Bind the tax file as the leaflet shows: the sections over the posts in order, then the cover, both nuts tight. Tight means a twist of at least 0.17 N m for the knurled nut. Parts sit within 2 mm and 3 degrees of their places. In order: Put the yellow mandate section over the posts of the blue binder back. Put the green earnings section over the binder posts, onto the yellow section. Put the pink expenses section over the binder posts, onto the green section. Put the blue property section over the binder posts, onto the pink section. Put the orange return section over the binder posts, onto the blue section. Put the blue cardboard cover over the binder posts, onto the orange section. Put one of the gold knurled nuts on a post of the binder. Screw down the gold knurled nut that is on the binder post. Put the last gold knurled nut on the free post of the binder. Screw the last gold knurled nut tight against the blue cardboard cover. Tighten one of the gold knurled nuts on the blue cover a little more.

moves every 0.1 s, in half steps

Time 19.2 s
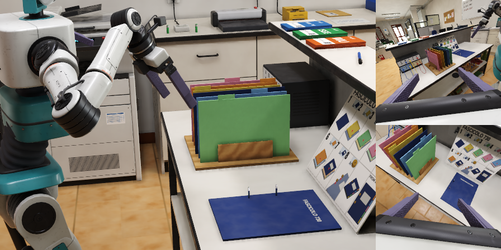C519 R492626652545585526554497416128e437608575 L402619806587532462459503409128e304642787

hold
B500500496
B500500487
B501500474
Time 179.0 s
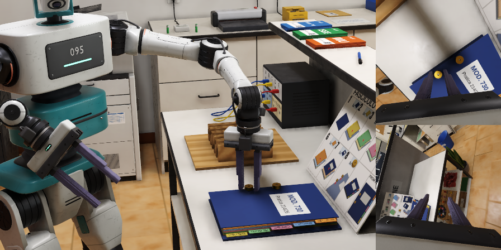C519 R454650560574565481433573488061e329602566 L539693650500600500594500467024e518610721

L500500500500528500500
L500500500500556500500
L500500500500582500500
L500500500500600500500
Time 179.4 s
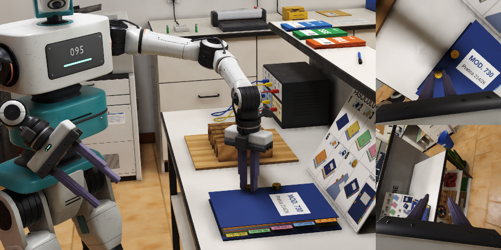C519 R454650560574565481433573488061e329602566 L538693650500600500575500433022e518609721

L500500500500608500500
L502500499500608500500e501488497
L502500499500608500500
L502500499500608500500
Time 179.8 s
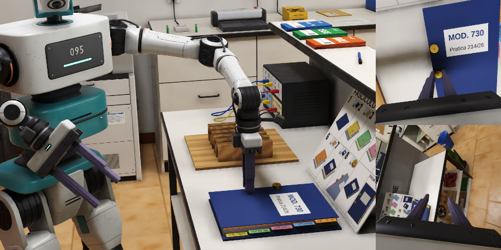C519 R453650560574565481433573488061e329602566 L538693650500600500501500400022e518608720

L501500497500608500500
L501500497499608498500
L501500497499608498500
L501500497500608500500
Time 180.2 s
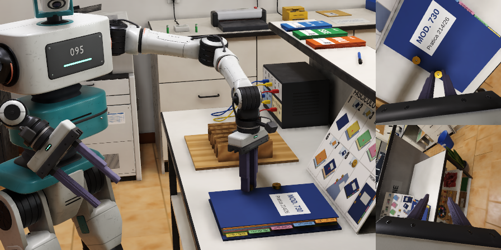C519 R454650560574565481433573488061e329602566 L538693650500600500427500431022e518608720

L501500497500608500500
L501500496498610501500
L501500496498610501500
L499500496498608501500
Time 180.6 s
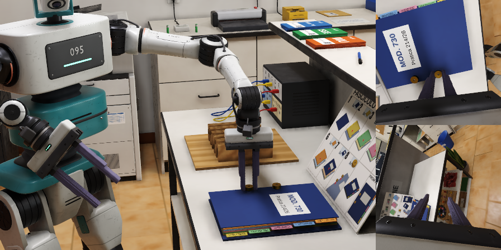C519 R454650560574565481433573488061e329602566 L539693650500600500400500508022e518607720

L499500496498608501500
L499500496498608501500
L499500496498608501500e501492497
L499500496498608501500
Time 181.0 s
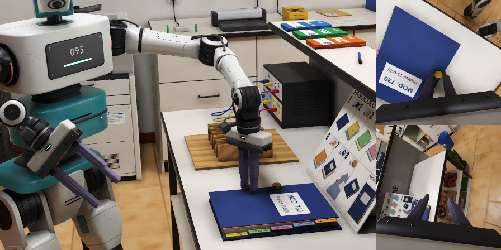C519 R454650560574565481433573488061e329602566 L539693650500600500438500578022e518606720

L499500496500608500500
L497500497500610500500
L497500497501610502500
L497500499501608502500
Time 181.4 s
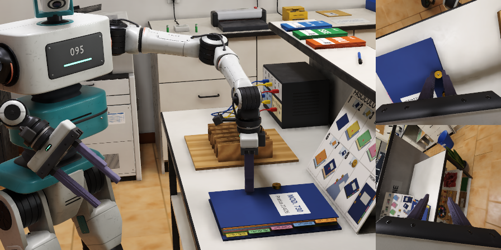C519 R454650560574565481433573488061e329602566 L539693650500600500517500599022e518606720

L497500499500608500500
L497500499500606500500
L497500499500590500500
L497500499500568500500
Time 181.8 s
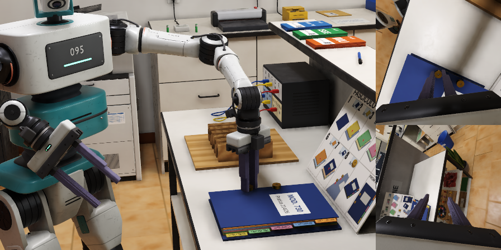C519 R454650560574565481433573488061e329602566 L539693650500600500581500559022e518606720

L497500499500538500500
hold
L498500501500502500500
hold
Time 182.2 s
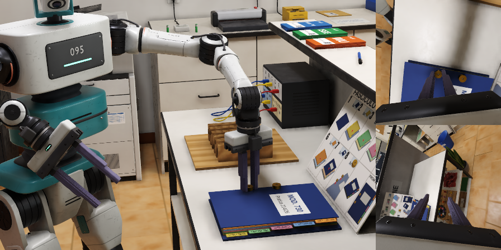C519 R454650560574565481433573488061e329602566 L539693650500600500590500544022e518606720

L498500501500500500515
L498500501500498500512
L498500501500490500500
L500500500500468500500
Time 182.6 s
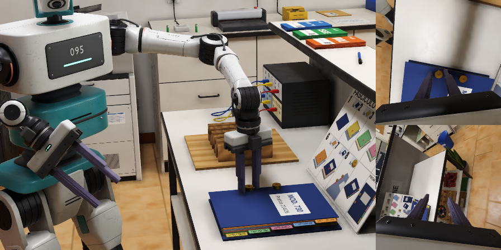C519 R454650560574565481433573488061e329602566 L538693650500600500588500547034e518606720

L502500499500444500500
L500502500500418500500
L501500502500400500500e501494502
L501500502500394500500
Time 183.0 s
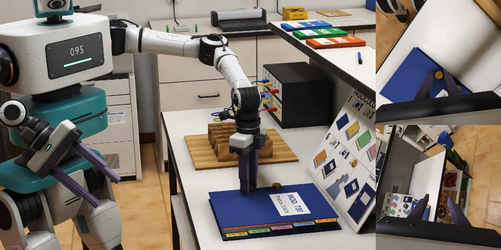C519 R454650560574565481433573488061e329602566 L538693650500600500548500588034e518606720

L500500500500392500500
L500500500500392500500
L500500500500392500500
L500500500500392500500
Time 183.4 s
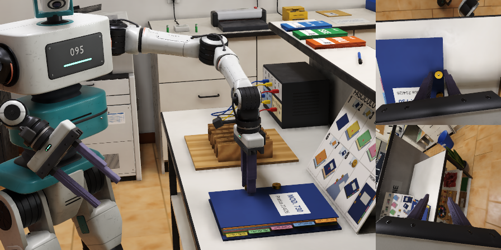C519 R454650560574565481433573488061e329602566 L538693650500600500467500595034e518606720

L500500500500392500500
L500500500500392500500
L500500500500392500500
L502500499500392500500
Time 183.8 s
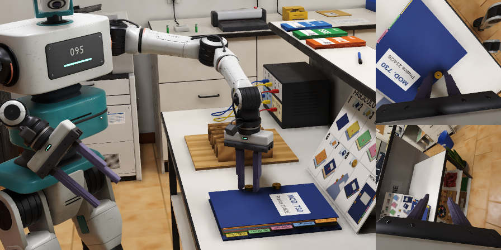C519 R454650560574565481433573488061e329602566 L538693650500600500408500540034e518607720

L500500500500392500500e501494502
L500500500499392498500
L500500500499392498500
L500500500500392500500
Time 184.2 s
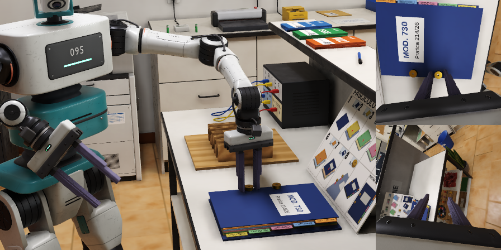C519 R454650560574565481433573488061e329603566 L538693650500600500409500459034e518607720

L500500500500392500500
L499500498500392500500
L500500500500392500500
L500500500500392500500
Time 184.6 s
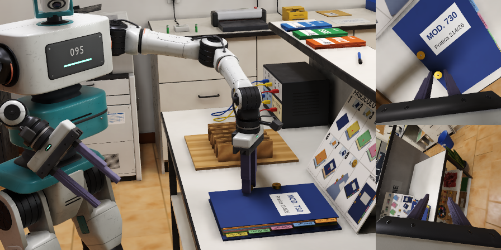C519 R454650560574565481433573488061e329603566 L539693650500600500469500405034e518608720

L500500500500392500500
L500500500500392500500
L500500500500392500500
L500500500500392500500e500500500
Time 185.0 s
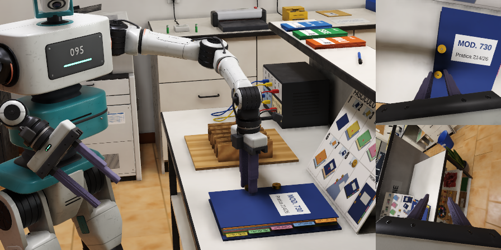C519 R454650560574565481433573488061e329603566 L539693650500600500549500413034e518609721

L500500500500394500500
L500500500500410500500
L498500501500432500466
L500500500500464500500
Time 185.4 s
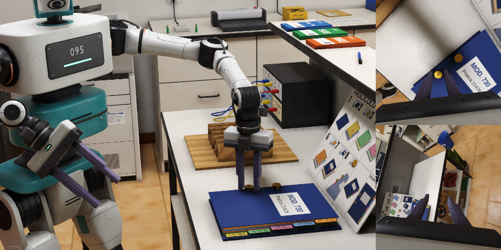C519 R454650560574565481433573488061e329602566 L538693650500600499593500463034e518610721

L500500500501496502500
L500500500501528502500
L500500500500556500500
L500500500499582498500
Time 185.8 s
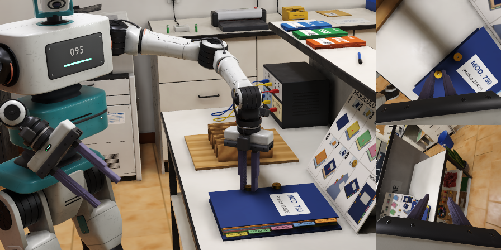C519 R454650560574565481433573488061e329602566 L538693650499600500585500447022e518610721

L500500500499600498500
L500500500500606500500
L502500499500608500500e501490497
L502500499500608500500
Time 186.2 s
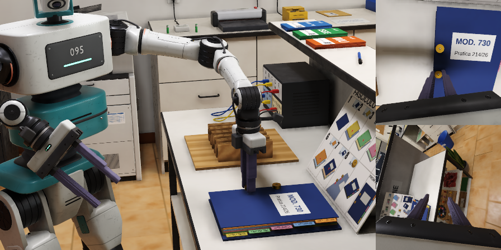C519 R454650560574565481433573488061e329603566 L538693650500600500522500403022e518608720

L501500497500608500500
L501500497500608500500
L501500497498608501500
L501500497498610501500
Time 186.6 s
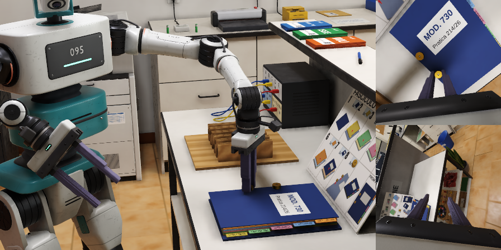C519 R454650560574565481433573488061e329603566 L538693650500600500443500418022e518608720

L501500497498610501500
L501500497498608501500
L501500497498608501500
L501500496498608501500
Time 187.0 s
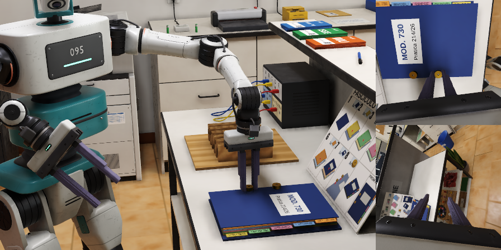C519 R454650560574565481433573488061e329603566 L539693650500600500401500487022e518608720

L499500496498608501500
L499500496498608501500e501492497
L499500496498608501500
L499500496500608500500
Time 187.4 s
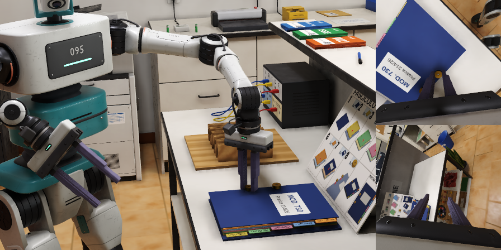C519 R454650560574565481433573488061e329602566 L539693650500600500423500564022e518606720

L499500496500608500500
L499500496501608502500
L497500499501608502500
L497500499500610500500
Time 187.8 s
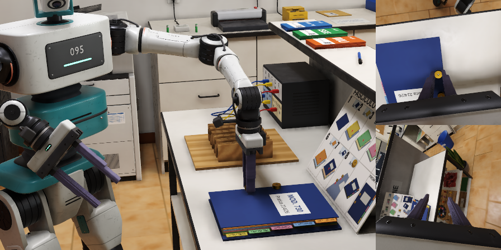C519 R454650560574565481433573488061e329602566 L539693650500600500495500600022e518606720

L497500499500610500500
L497500499500608500500
L497500499500604500500
L497500499500590500500
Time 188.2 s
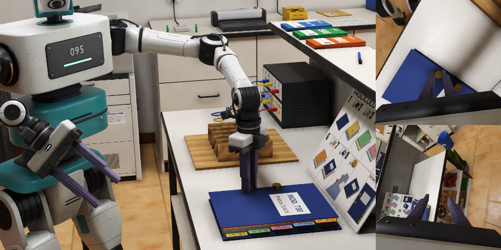C519 R454650560574565481433573488061e329602566 L539693650500600500570500571022e518606720

L497500499500570500500
L497500499500538500500
L498500501500512500500
hold
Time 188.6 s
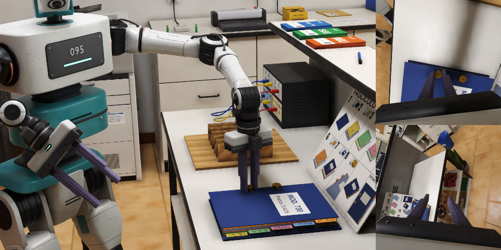C519 R454650560574565481433573488061e329602566 L539693650500600500589500545022e518606720

hold
L500500500500498500514
L500500500500492500512
L500500500500470500500
L500500500500444500500e501494497
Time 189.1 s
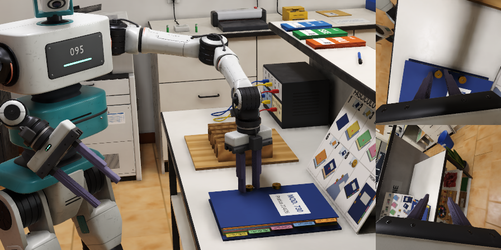C519 R454650560574565481433573488061e329602566 L539693650500600500584500554036e518606720

L500500500500418500500
L499500498500400500500
L500500500500392500500
L500500500500392500500
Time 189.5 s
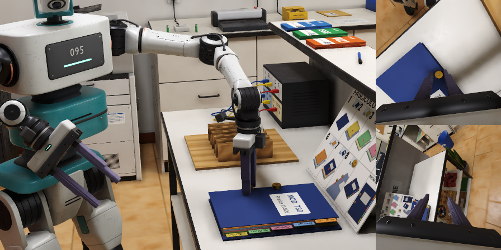C519 R454650560574565481433573488061e329603566 L539693650500600500529500596034e518606720

L501500502500392500500
L500500500500392500500
L500500500498392501500
L500500500498392501500
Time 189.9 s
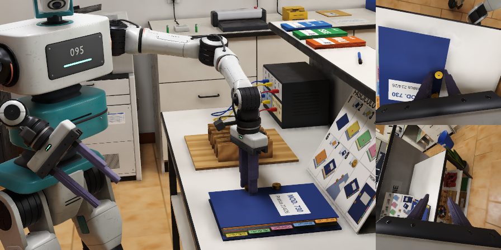C519 R454650560574565481433573488061e329603566 L538693650500600500449500586034e518607720

L500500500500392500500
L500500500500392500500e500496500
L500500500500392500500
L500500500500392500500
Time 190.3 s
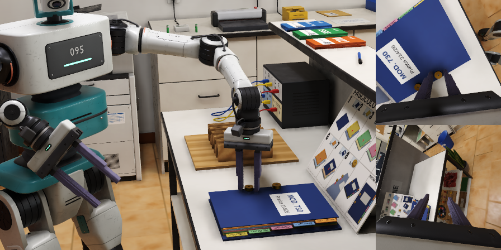C519 R454650560574565481433573488061e329602566 L539693650500600500402500520034e518607720

L500500500500392500500
L500500500500392500500
L500500500500392500500
L500502500500392500500
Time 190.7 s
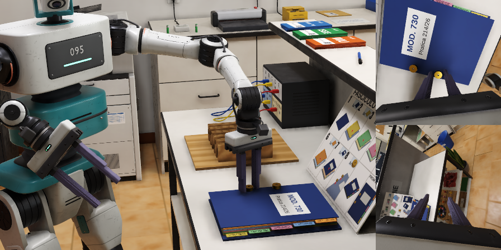C519 R454650560574565481433573488061e329602566 L539693650500600500419500441034e518608720

L500500500500392500500
L500500500500392500500e501496497
L500500500500392500500
L499498498500392500500
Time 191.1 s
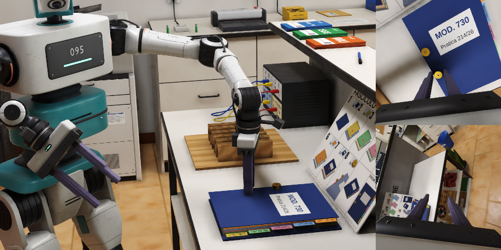C519 R454650560574565481433573488061e329602566 L539693650500600500489500401034e518608720

L498500501500392500500
L500500500500392500500
L501500502500392500500
L500500500502394499500
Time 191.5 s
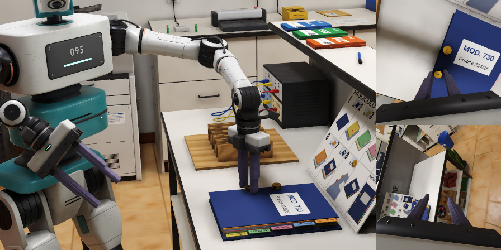C519 R454650560574565481433573488061e329602566 L538693650500600499566499425034e518609721

L500500500501410502500
L500500500500432500466
L500502500500464500500
L499500498500496500500
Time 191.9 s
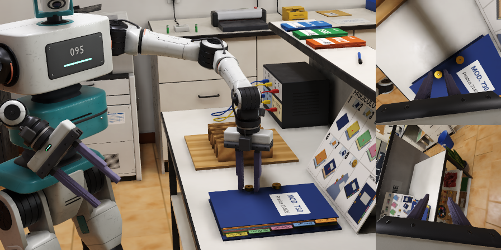C519 R454650560574565481433573488061e329602566 L539693650500600500594500467034e518610721

L500500500500528500500
L500500500500556500500
L500500500500580500500
L500500500500598500500
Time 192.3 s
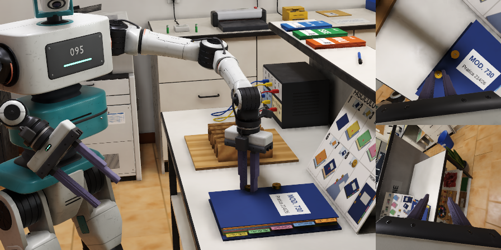C519 R454650560574565481433573488061e329602566 L538693650500600500575500434022e518610721

L500500500500606500500e501492497
L502500499500606500500
L502500499500606500500
L502500499500606500500
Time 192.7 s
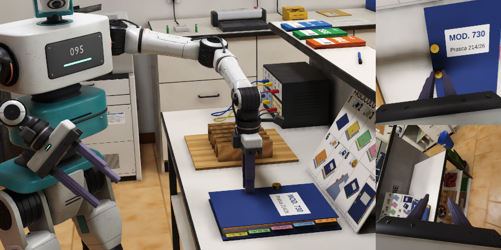C519 R453650560574565481433573488061e329602566 L538693650500600500504500400022e518608720

L501500497500606500500
L501500497500606500500
L501500497500606500500
L501500497500606500500
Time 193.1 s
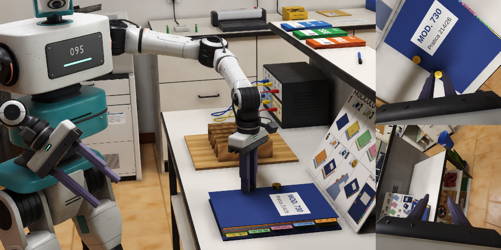C519 R454650560574565481433573488061e329602566 L538693650500600500430500429022e518608720

L501500497500606500500
L501500497500606500500
L501500496500608500500e501492496
L501500496500608500500
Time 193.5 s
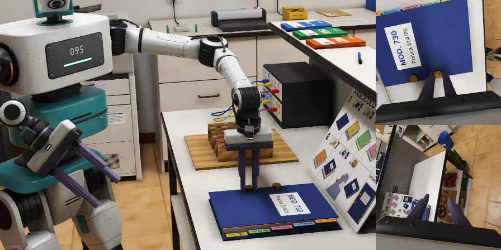C519 R454650560574565481433573488061e329602566 L539693650500600500400500502022e518607720

L499500496500606500500
L499500496500606500500
L499500496500606500500
L499500496500606500500
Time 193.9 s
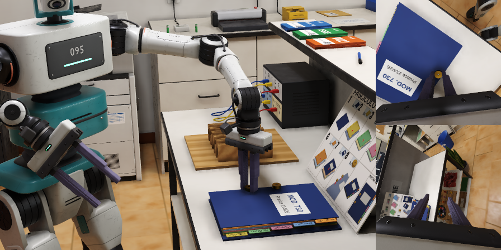C519 R454650560574565481433573488061e329602566 L539693650500600500433500574022e518607720

L499500496500606500500
L497500497500608500500
L497500497501608502500
L497500499501606502500
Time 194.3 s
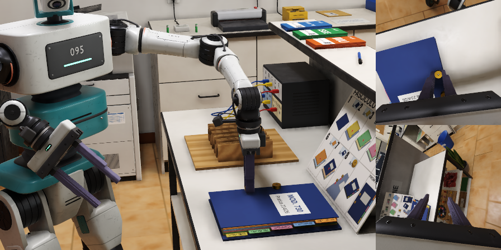C519 R454650560574565481433573488061e329602566 L539693650500600500509500600022e518607720

L497500499500606500500
L497500499500604500500
L497500499500586500500e501492497
L497500499500566500500
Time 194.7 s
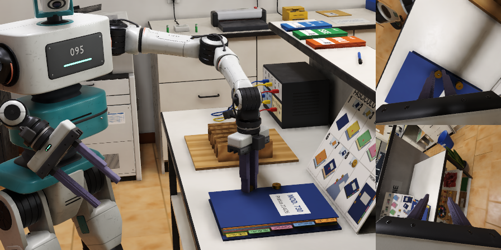C519 R454650560574565481433573488061e329602566 L539693650500600500574500567022e518606720

L497500499500544500500
L498500501500528500500
L498500501500518500500
L498500501500510500500
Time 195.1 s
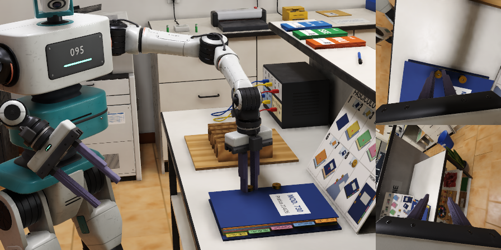C519 R454650560574565481433573488061e329603566 L539693650500600500589500546022e518606720

hold
hold
L498500501500498500515
L498500501500492500512
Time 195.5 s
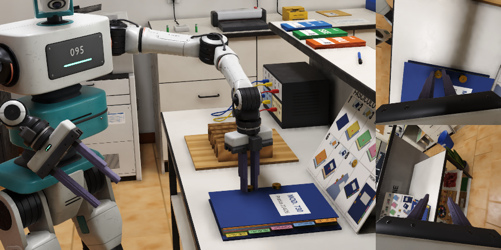C519 R454650560574565481433573488061e329603566 L539693650500600500589500545022e518606720

L498500501500468500500
L498500501500442500500
L500500500500418500500
L502500499500400500500
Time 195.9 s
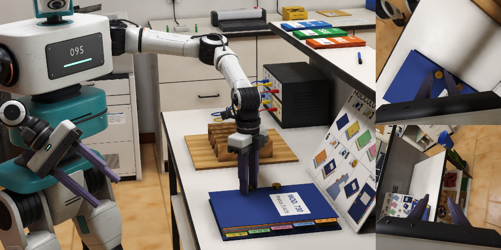C519 R454650560574565481433573488061e329603566 L538693650500600500556500583034e518606720

L502500499500394500500
L500500500500392500500
L500500500500392500500
L500500500500392500500
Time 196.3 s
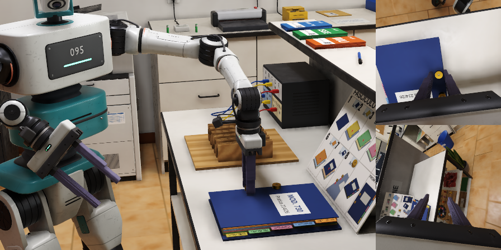C519 R454650560574565481433573488061e329603566 L539693650500600500478500597034e518607720

L500500500500392500500e500496500
L500500500500392500500
L500498500500392500500
L501500502500392500500
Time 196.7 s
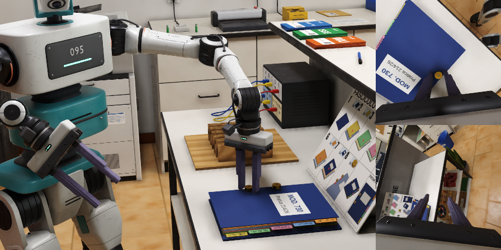C519 R454650560574565481433573488061e329602566 L538693650500600500413500549034e518607719

L501500502500392500500
L500500500500392500500
L500500500499392498500
L500500500499392498500
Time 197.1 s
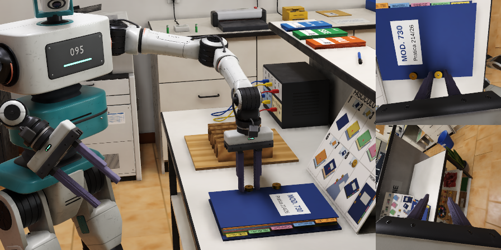C519 R454650560574565481433573488061e329602566 L539693650500600500405500469034e518608720

L500500500500392500500e500498500
L500500500500392500500
L499500498500392500500
L498502501500392500500
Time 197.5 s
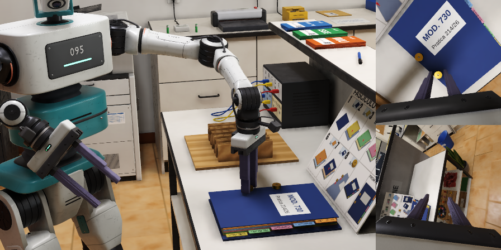C519 R454650560574565481433573488061e329602566 L539693650500600500459500409034e518608720

L500500500500392500500
L500500500500392500500
L500500500500392500500
L500500500500392500500e501496497
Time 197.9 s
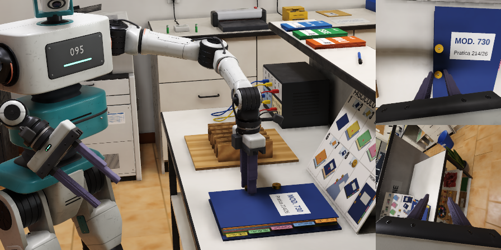C519 R454650560574565481433573488061e329602566 L538693650500600500540500408034e518609720

L500500500500392500500
L500500500500394500500
L500500500500410500500
L500500500500432500466
